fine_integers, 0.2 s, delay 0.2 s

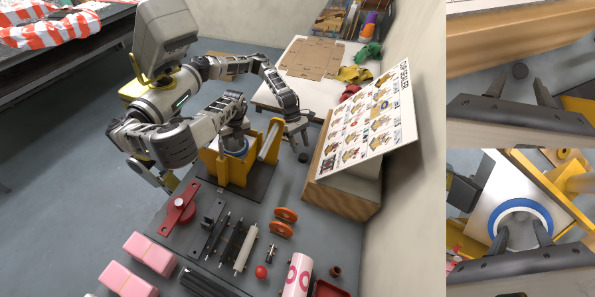R 319 0 141, 0 -1 -100, 64 77 -1, 51. L 548 182 61, 51 -30 -81, -50 -87 1, 56. Base. Camera 565 -502 749, -34 58 -74, 89 46 -5
31931,34,14070,10619,29537,-159,5063,54772,18171,6074,27478,-7267,8875,5572,0,0,0

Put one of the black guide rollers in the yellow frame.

31932,34,14091,10624,29538,-156,4463,54771,18172,6071,27479,-7267,8874,5572,4,-2,3
